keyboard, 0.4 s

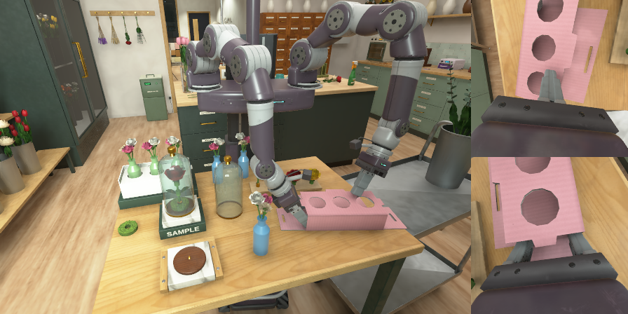R 209 515 591, 61 79 -1, -1 0 -100, 67. L 376 450 620, -38 90 -22, -1 24 97, 0. Base. Camera 535, -1 46 89, 100 2 0

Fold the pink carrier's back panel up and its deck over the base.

L> a1 f5
